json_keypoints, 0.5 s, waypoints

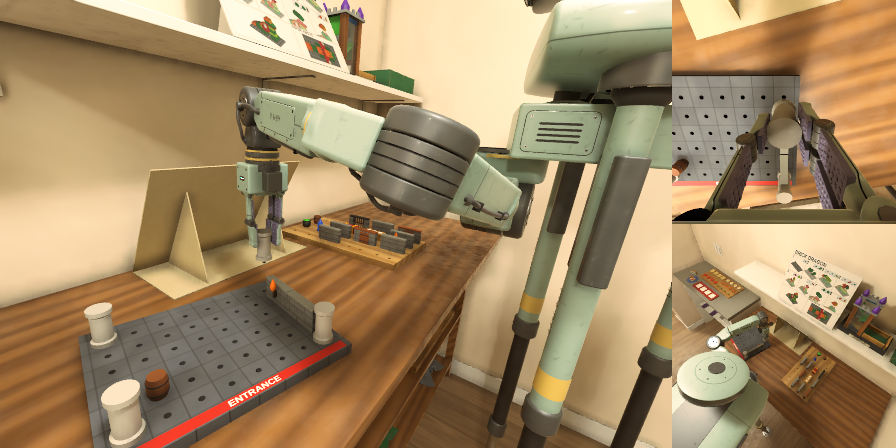R 640 181 143, 0 0 -100, -39 -92 0, 31. Base. Camera 254 662 355, 41 -87 -28, -90 -44 6
{"arm": {"points": [640.3, 181.3, 262.5, 650.3, 204.6, 142.5, 630.4, 157.7, 142.5]}, "base": [0.0, 0.0, 0.000]}

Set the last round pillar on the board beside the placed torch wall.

{"arm": {"points": [640.3, 181.4, 214.2, 644.4, 190.4, 94.2, 636.5, 172.0, 94.2]}, "base": [0.0, -0.2, 0.000]}
